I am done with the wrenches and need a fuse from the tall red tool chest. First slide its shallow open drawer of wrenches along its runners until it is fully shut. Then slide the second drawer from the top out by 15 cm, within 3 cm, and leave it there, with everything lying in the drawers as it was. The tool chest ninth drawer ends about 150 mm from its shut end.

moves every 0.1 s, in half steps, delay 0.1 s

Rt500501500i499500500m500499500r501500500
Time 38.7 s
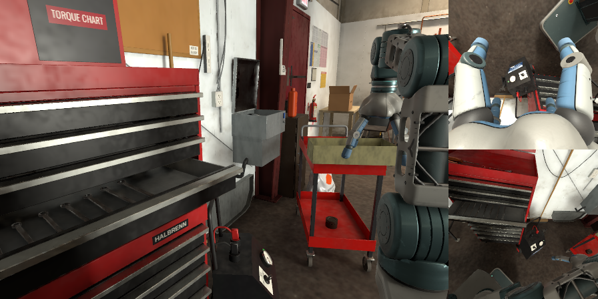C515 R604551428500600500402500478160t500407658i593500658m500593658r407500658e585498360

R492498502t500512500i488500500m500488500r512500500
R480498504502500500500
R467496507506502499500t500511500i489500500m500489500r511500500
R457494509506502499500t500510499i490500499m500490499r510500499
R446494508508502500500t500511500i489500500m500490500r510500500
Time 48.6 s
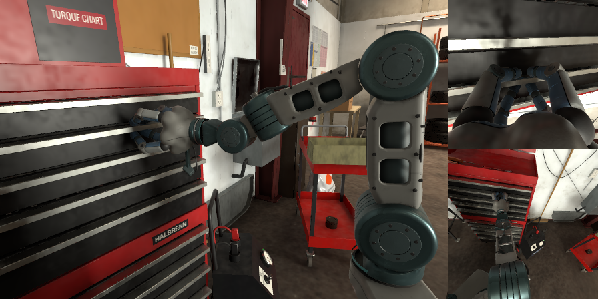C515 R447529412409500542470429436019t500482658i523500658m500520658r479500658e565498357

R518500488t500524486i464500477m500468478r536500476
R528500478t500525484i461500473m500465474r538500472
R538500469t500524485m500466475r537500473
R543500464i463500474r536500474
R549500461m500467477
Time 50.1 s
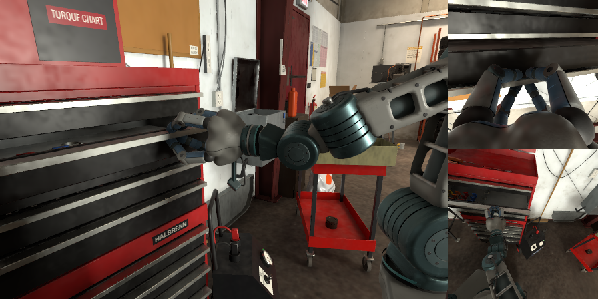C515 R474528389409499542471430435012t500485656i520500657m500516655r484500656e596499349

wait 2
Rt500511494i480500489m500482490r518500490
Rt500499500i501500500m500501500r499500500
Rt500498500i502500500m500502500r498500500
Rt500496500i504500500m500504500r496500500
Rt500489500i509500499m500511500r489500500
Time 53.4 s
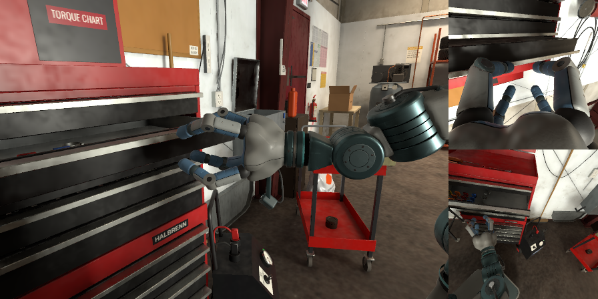C515 R486529363403500523484429431056t500462658i538500657m500537657r462500658e613499335

hold
hold
hold
hold
hold
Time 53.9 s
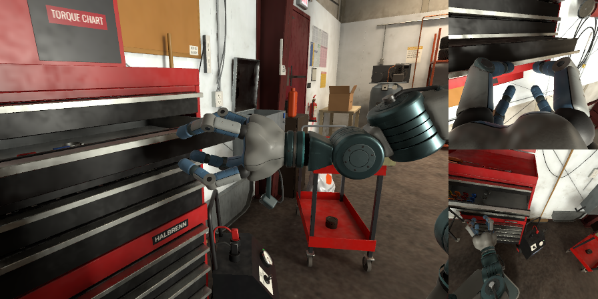C515 R486529363403500523484429431056t500462658i538500657m500537657r462500658e613499335

done
